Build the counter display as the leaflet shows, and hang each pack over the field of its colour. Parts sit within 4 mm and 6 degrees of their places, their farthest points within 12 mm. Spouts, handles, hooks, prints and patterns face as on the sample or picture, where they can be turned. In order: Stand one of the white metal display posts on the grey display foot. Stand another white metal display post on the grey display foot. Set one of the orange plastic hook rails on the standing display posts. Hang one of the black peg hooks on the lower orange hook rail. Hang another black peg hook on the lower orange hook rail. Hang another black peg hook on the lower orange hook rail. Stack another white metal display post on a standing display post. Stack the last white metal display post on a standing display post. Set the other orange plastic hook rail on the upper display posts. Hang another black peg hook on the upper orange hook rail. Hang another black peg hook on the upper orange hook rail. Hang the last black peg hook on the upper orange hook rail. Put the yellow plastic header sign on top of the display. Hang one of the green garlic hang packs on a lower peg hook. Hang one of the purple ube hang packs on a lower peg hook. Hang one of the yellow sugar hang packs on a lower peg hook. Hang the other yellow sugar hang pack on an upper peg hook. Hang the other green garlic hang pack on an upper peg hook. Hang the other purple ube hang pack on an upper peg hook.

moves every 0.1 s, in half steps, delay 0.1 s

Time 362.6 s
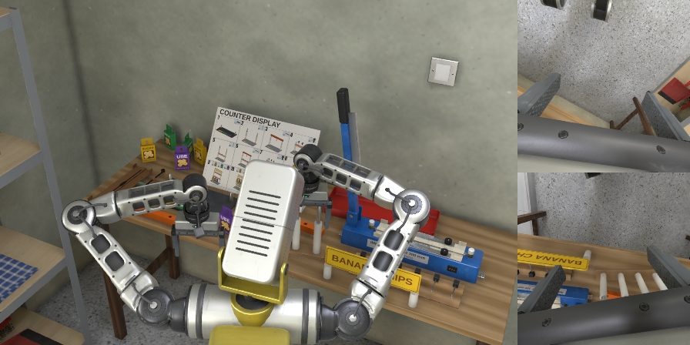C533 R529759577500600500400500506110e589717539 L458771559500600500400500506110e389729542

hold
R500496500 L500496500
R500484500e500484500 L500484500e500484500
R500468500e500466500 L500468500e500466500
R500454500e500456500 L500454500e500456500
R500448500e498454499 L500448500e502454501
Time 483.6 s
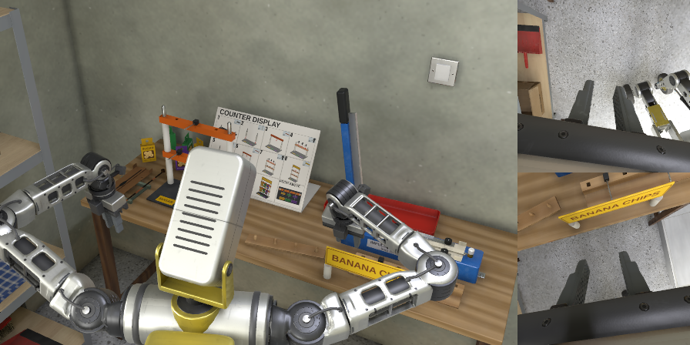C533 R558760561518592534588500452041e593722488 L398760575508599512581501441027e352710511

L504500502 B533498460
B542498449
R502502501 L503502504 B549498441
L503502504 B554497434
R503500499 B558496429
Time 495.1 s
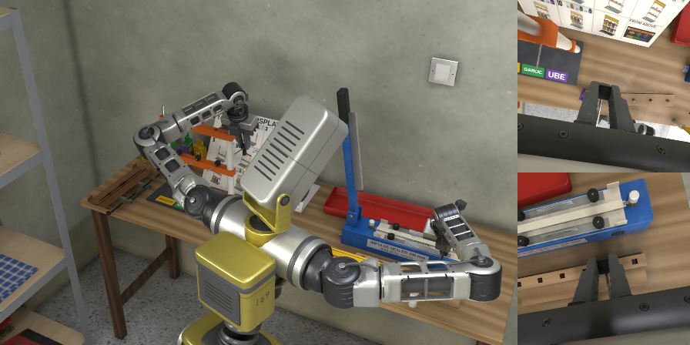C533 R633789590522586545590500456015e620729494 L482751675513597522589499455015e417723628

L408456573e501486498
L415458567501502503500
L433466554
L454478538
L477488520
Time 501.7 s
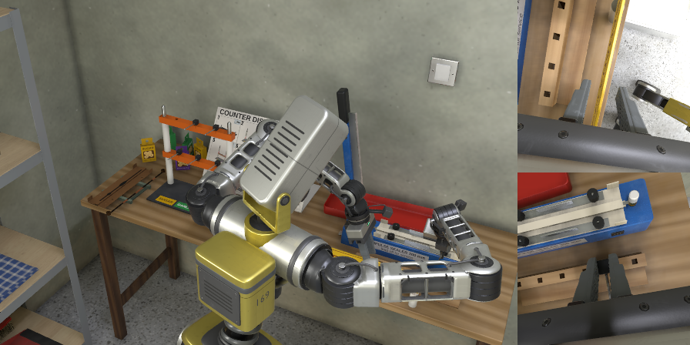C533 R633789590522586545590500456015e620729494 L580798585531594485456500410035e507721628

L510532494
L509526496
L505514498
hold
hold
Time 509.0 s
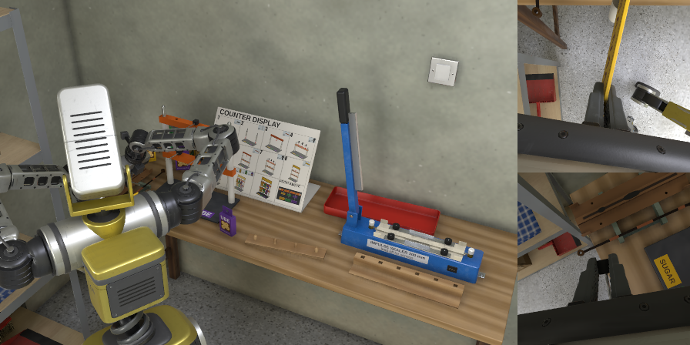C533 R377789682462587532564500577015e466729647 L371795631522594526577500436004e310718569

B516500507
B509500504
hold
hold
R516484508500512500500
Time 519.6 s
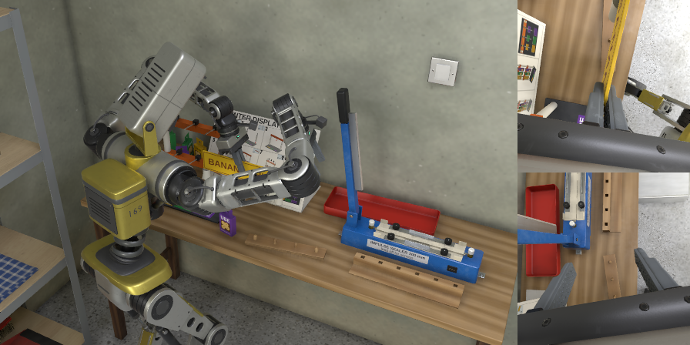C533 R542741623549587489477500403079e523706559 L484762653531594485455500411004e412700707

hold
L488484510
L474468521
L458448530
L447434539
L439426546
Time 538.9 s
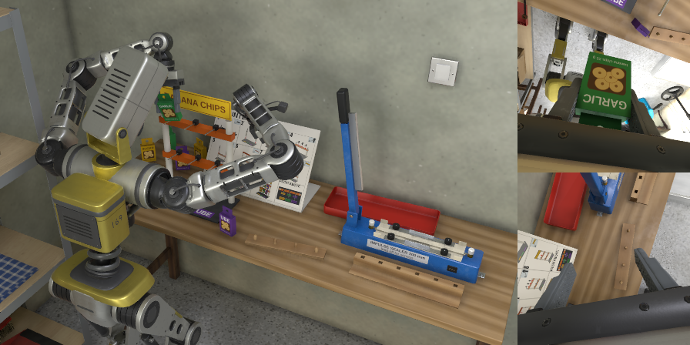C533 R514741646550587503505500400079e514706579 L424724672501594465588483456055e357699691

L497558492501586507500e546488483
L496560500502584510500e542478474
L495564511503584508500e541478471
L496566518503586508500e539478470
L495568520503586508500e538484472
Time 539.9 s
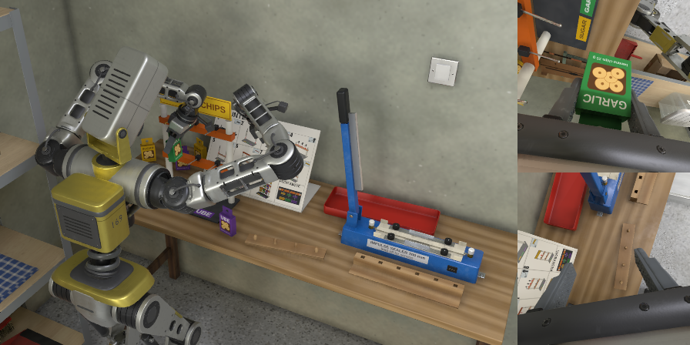C533 R515741646550587503505500400079e514706579 L423759679457590511458491409055e376695682

L506562519508580497500
L508562520509580496500
L511564519509578496500
L512562517508578497500e484526523
L513562515508580497500
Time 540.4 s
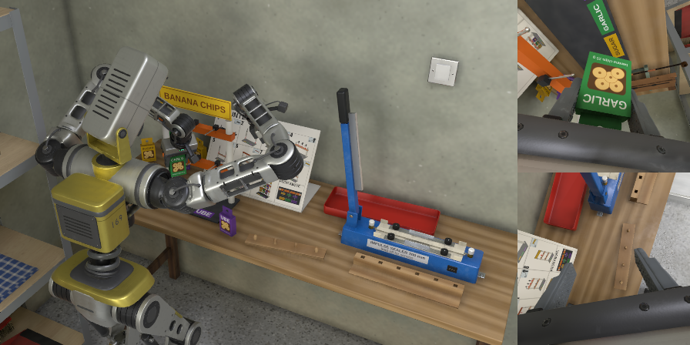C533 R514741646550587503505500400079e514706579 L425777684481588543407498464055e375699685

L513562515508578497500
L512560512508576497500
L511556510508570497500
L510542507506554496500
L507528504504538497500
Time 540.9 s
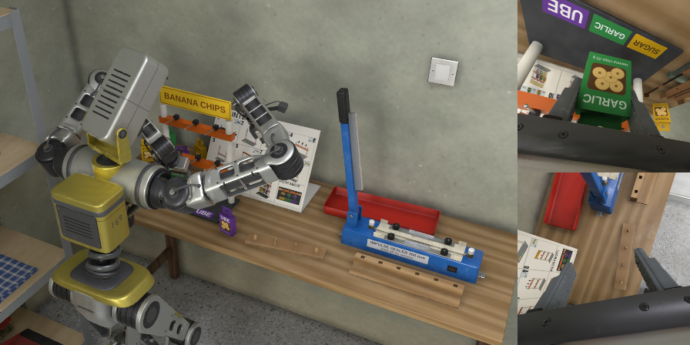C533 R514741646550587503505500400079e514707579 L429794687520584550407500537055e367708693

L504514502503520499500
hold
L500500500
hold
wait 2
L509502518
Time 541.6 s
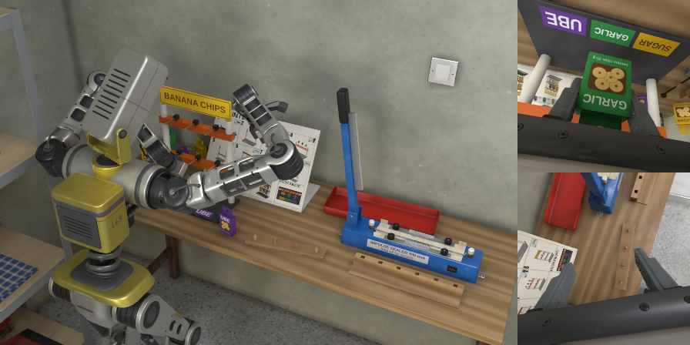C533 R514741646550587503505500400079e514707579 L429796688525584549411500545055e366709694

L517506533
L518508536e499502502
L516504530
L513500524
L511500523
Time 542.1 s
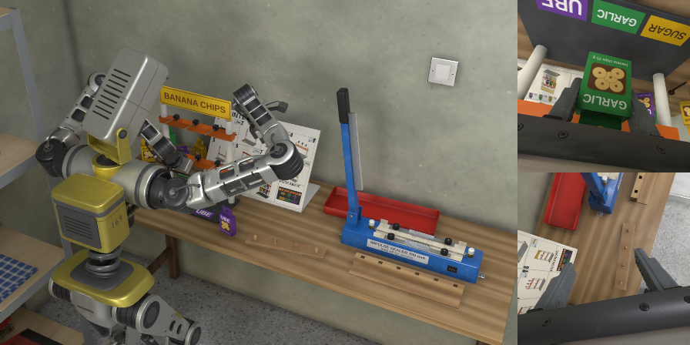C533 R515741646550587503505500400079e514707579 L433797696525584549411500545055e366710694

L511502523
L513502524
L514504525
L513506524
L509508518
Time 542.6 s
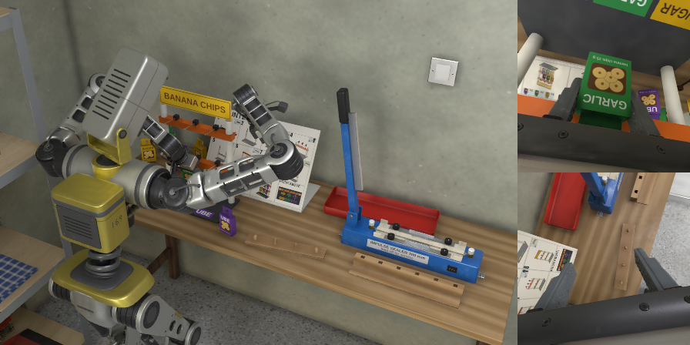C533 R514741646550587503505500400079e514707579 L437798702525584549411500545055e366711695

L505510512
hold
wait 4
L501500498
hold
hold
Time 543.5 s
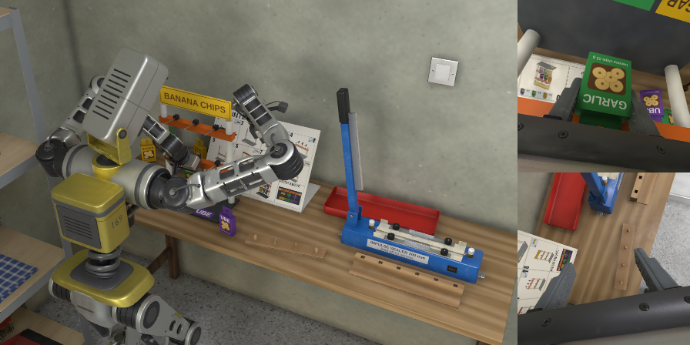C533 R514741646550587503505500400079e514707579 L438800704525584549411500545055e367713695

hold
L498500499500500500511
hold
hold
hold
L496496491
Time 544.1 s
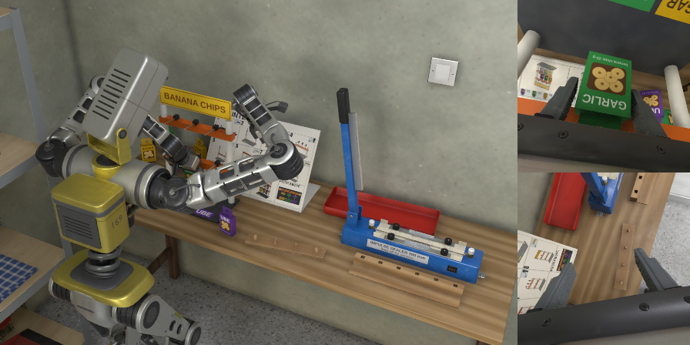C533 R514741646550587503505500400079e514707579 L437800704525584549411500545066e367713695

L487488476
L481482462
L478478455
L492484445500504500503
L522494428500508500500
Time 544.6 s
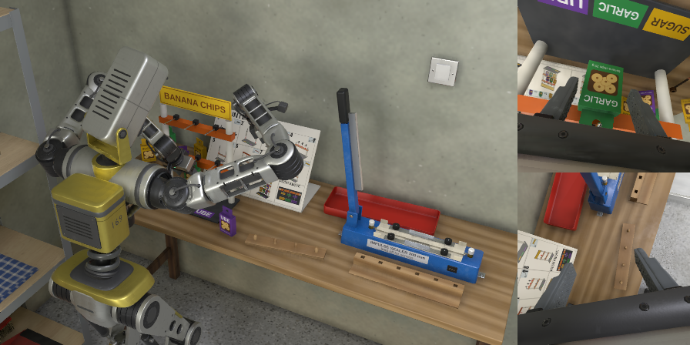C533 R514741646550587503505500400079e514707579 L434795693526583549411500546070e366709694

L549502410499510502500e575500470
L564508402499510502500e588504461
L570510399500512500506
L571510397500514500500
L571508401498514499500
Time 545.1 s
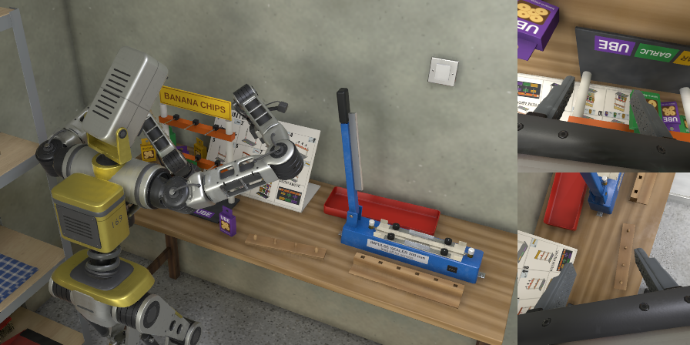C533 R514741646550587503505500400079e514706579 L451797666530584546417499556075e390712682

L568508404498512499500e569540452
L556508418500512500504e553554466
L543506441500510500500e536552478
L526502466e519536489
L509500487
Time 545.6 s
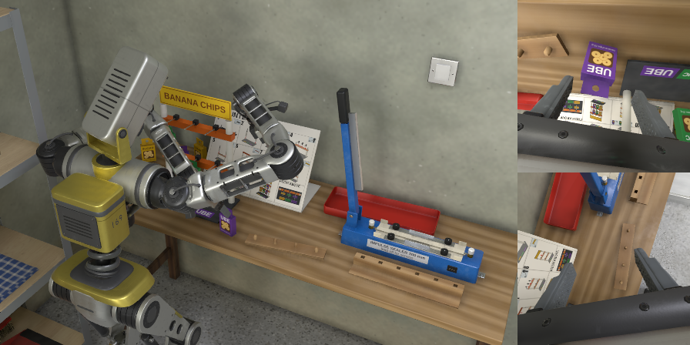C533 R514741646550587503505500400079e514706579 L464799647534584542422500563079e402724674

hold
hold
hold
L508518511e499526506
L517536520500502500500e495550515
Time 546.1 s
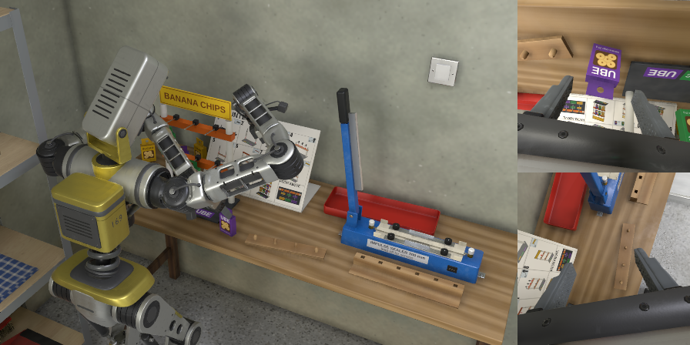C533 R514741646550587503505500400079e514706579 L465800648534584542422500563079e402726674

L524550528e495570515
L525556530499502497497e492574512
L521550526e496552504
L515538519500500500497e498536499
L513530513e496534500
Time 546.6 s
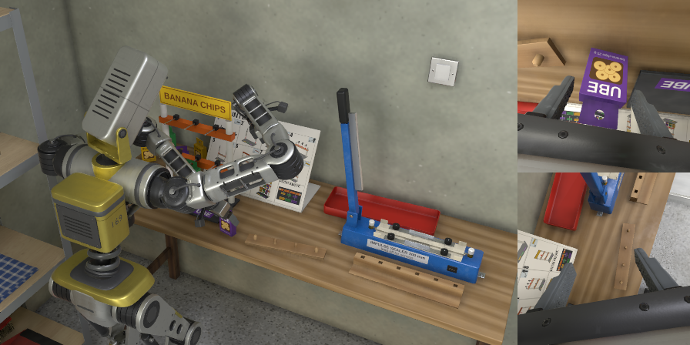C533 R514741646550587503505500400079e514706579 L471813654535584542423501564073e401740677

L510524512500500500497e496536498
L505514507e495522502
L501504503500500500497
hold
L500498500500500500497
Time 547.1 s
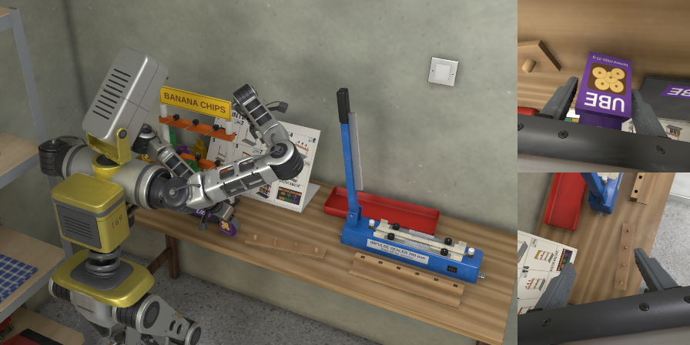C533 R515741646550587503505500400079e514707579 L472817656535584542423500564067e400747676

hold
L500500500500500500497
hold
L500500500500500500497
hold
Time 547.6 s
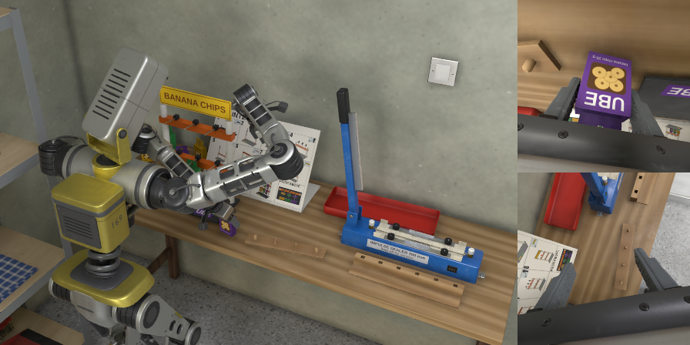C533 R514741646550587503505500400079e514707579 L472817656535584542423500564058e400747676

L501500498500500500497
hold
L500500500500500500497
hold
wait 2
L500480500
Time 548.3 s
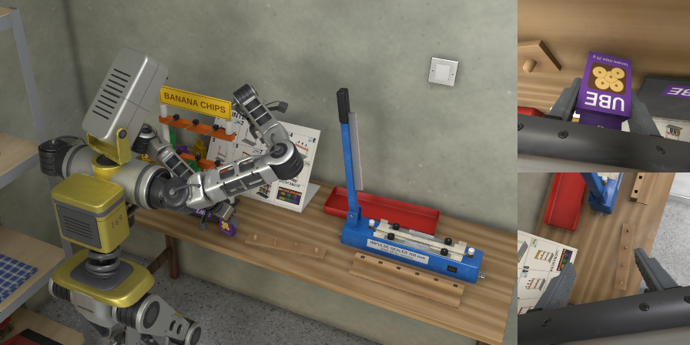C533 R514741646550587503505500400079e514707579 L472817656535584542423500564055e401747676

L496460503
L479450519500496500500
L461448539500490500500
L441454556500484500500
L429460567500482500500
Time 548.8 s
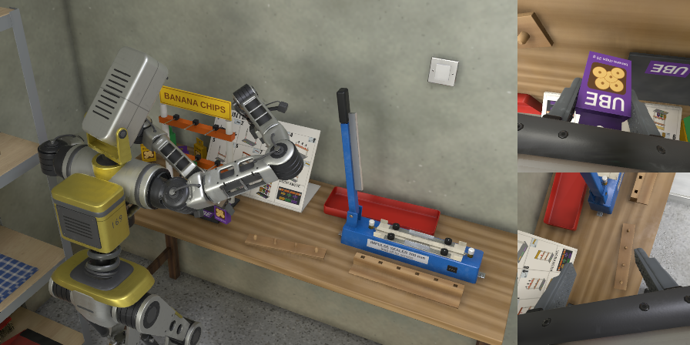C533 R515741646550587503505500400079e514707579 L464804664532584544419500558055e393738684

L428466569500482500500
L436470562500482500500
L450476547500486500500
L466484532499492502500e467494517
L482492518
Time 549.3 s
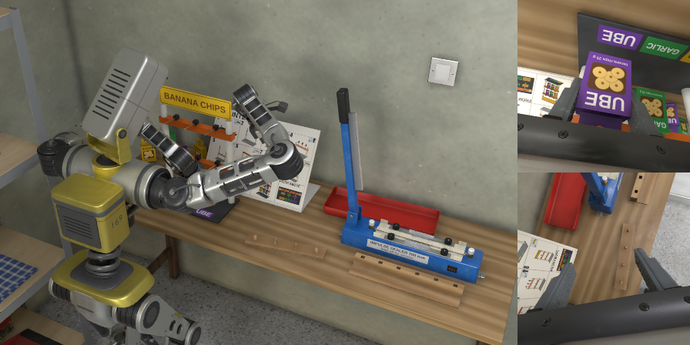C533 R514741646550587503505500400079e514707579 L449797678526584547412501547055e380733693

L496498504500498500500
L500500500
hold
L501502503502500501500
L510504516
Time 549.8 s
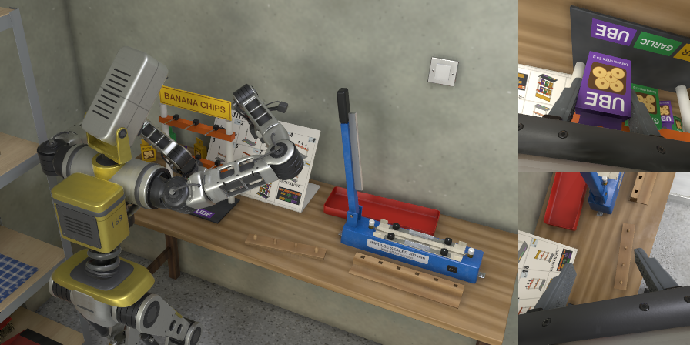C533 R514741646550587503505500400079e514706579 L448796679526584548411501546055e377733695

L517504529502500501500
L515504532
L513504527
L511502523
L510500521
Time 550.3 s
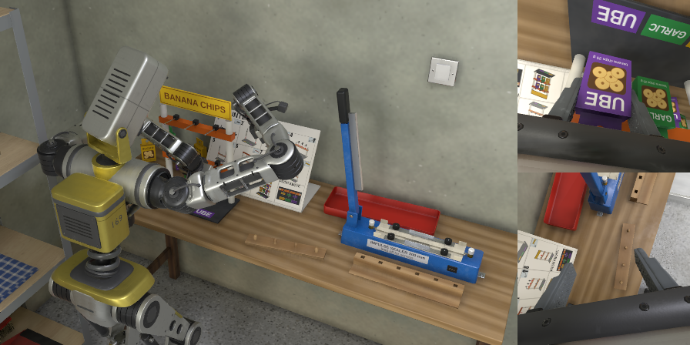C533 R514741646550587503505500400079e514706579 L452797687525584549411500546055e377733695

L511502523
L513502524
L513504524
L513504524
L509508518
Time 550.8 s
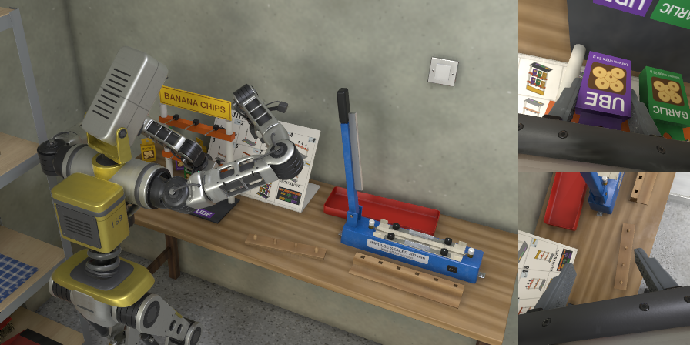C533 R514741646550587503505500400079e514706579 L455798694525584549411500546055e377734695

L504510509
L503508504
hold
hold
hold
Le510470494
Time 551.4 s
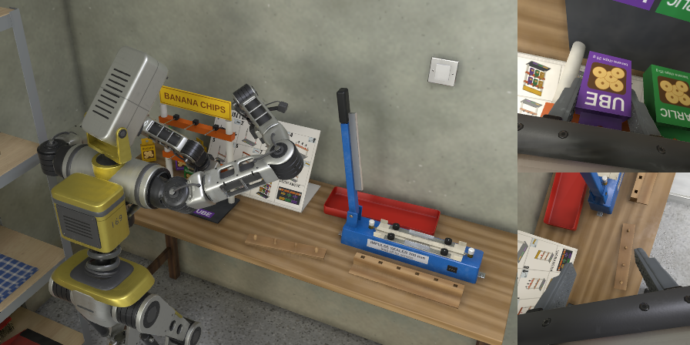C533 R514741646550587503505500400079e514706579 L456800695525584549411500546055e378735695

Le518440487
Le521434481
Le523436476
Le526438470
Le527438464
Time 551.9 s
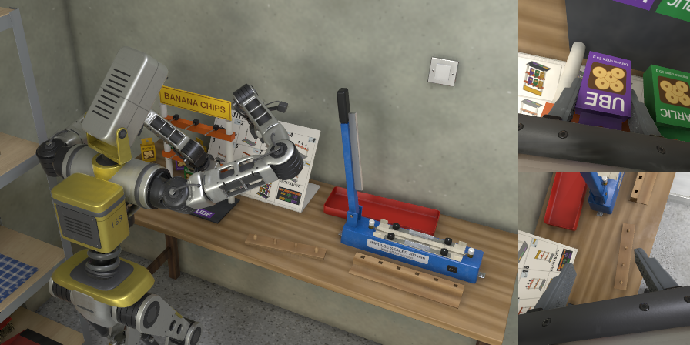C533 R514741646550587503505500400079e514706579 L456800695525584549411500546055e382721691

Le529444461
Le519464471
hold
hold
hold
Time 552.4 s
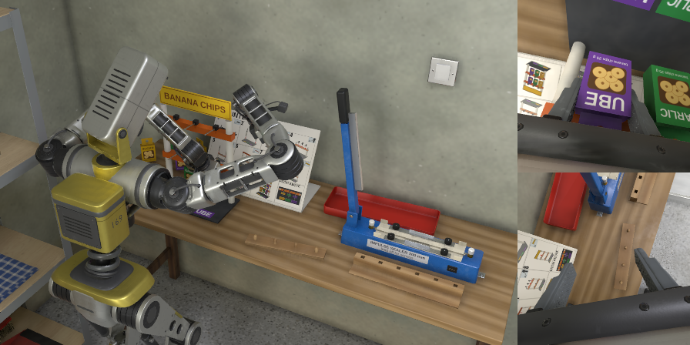C533 R515741646550587503505500400079e514707579 L456800695525584549411500546055e387709683

L500500500500500500511
hold
hold
hold
L496496491
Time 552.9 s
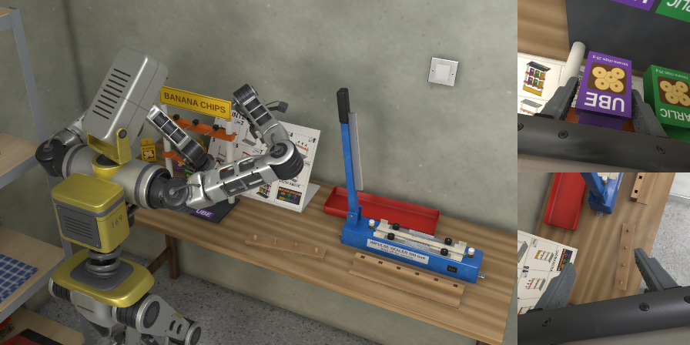C533 R514741646550587503505500400079e514707579 L456800695525584549411500546066e387710683

L486488475e489500508
L481482462e487498509
L478480455e494488499
L461482470506490496500
L431492499514476489500
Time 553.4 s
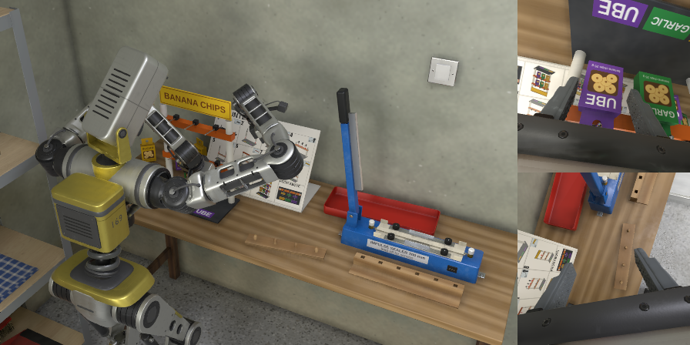C533 R515741646550587503505500400079e514706579 L449795686524582551410500543066e385706684

L405500529521464481503
L388504545525456477500
L382506549528452476500
L379506549529452474500
L394518534525456472500
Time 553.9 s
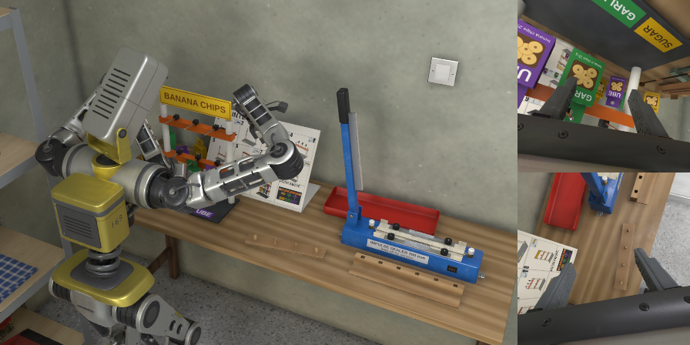C533 R515741646550587503505500400079e514706579 L419796697515563577401515506069e378707688

L415540505518462469500
L431550490512468466503
L437548496509472464500
L430528523510474467500e466556528
L420500558513476473500e403538546
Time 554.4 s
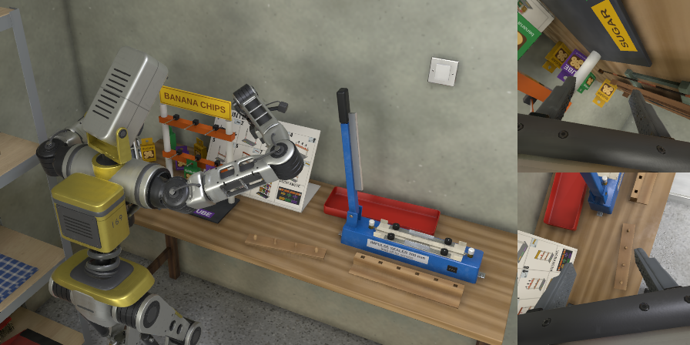C533 R515741646550587503505500400079e514706579 L401806698508550586411543483072e379722693

L421482586508478484503e353512548
L435480599497484496500e344480530
L460482607484494510500e363456506
L481488611469506522500e371460490
L495490614461512530500e394484485
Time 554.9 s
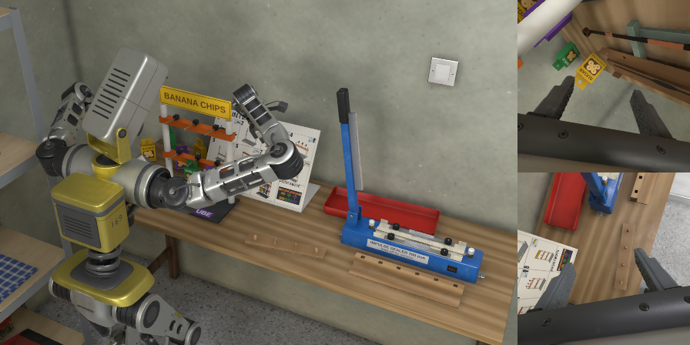C533 R515741646550587503505500400079e514706579 L384802727498556583415542469075e337720700

L503488615458514530500e428506489
L506486613459514529503e468522497
L506488606462514528500e499534506
L505492589468512524500e524526510
L504494564475510519500
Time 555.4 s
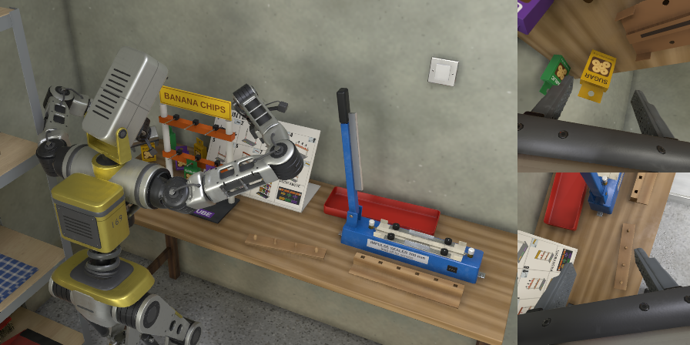C533 R514741646550587503505500400079e514706579 L384799755488579560405509469078e328724699

L504496538485506513500
L502498514
hold
hold
L500500500
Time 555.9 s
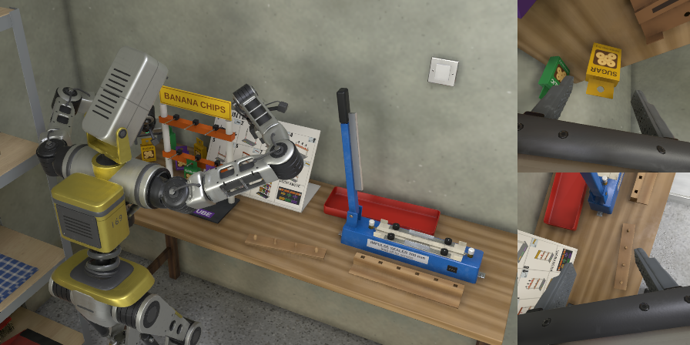C533 R514741646550587503505500400079e514706579 L385798762485583553404500472078e335726701

L499510506
L496526518
L493544528
L491556536498502499500
L489556535498502499497
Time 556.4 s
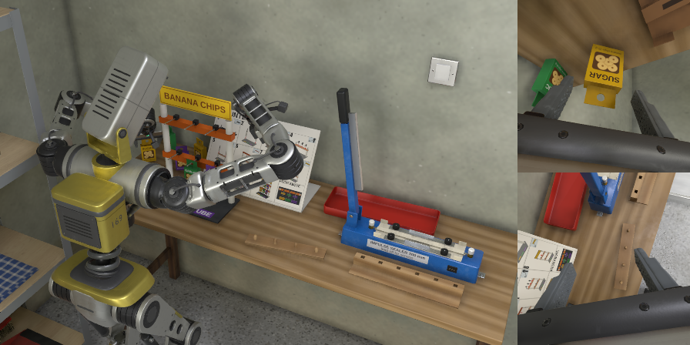C533 R515741646550587503505500400079e514706579 L383807768485584552404500473078e338731702

L493544528501500498500
L496532521501500498497
L496526518
L496520512500500500497
hold
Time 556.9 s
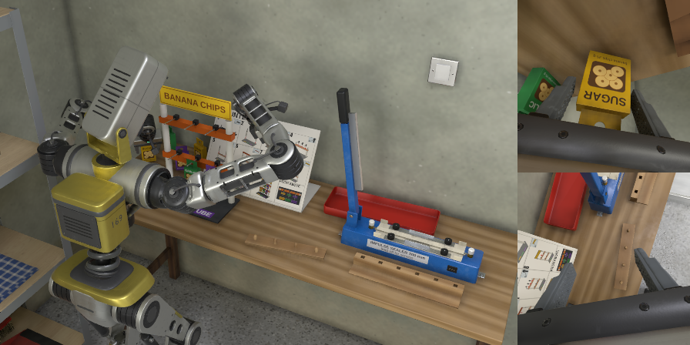C533 R514741646550587503505500400079e514706579 L382816774485584552404500473070e341738702

L500502500500500500497
hold
L500500500500500500497
hold
L500500500502500501497
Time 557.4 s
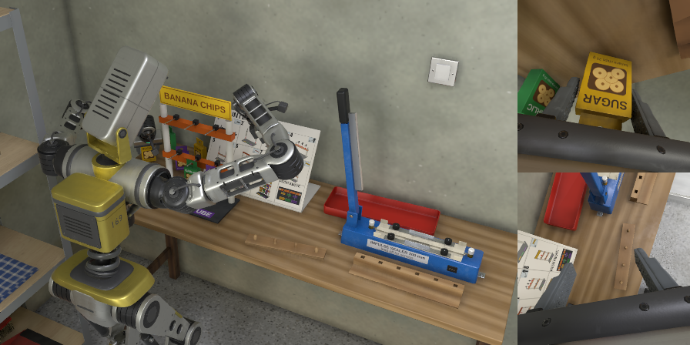C533 R514741646550587503505500400079e514706579 L382817774485584552404500473064e341738702

hold
L500500500500500500497
hold
L500498500500500500497
hold
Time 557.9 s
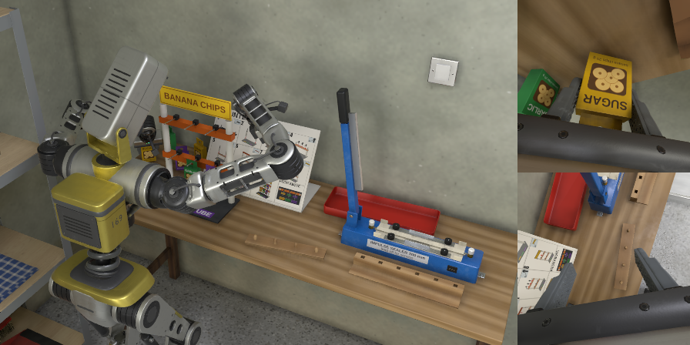C533 R514741646550587503505500400079e514706579 L382817774485584553404500473056e341738702

L499500502500500500497
hold
hold
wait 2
L501478498
L501454498
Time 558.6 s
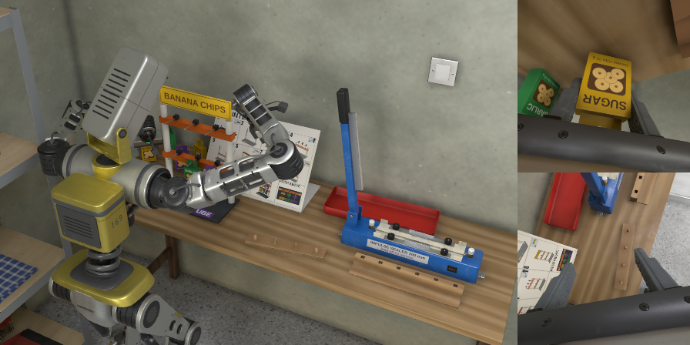C533 R514741646550587503505500400079e514706579 L382816774485584553404500473055e341737702

L500426500499496497500
L504406502497494496500
L505392503496492496500
L505386503494492495500
L505384503495490493500
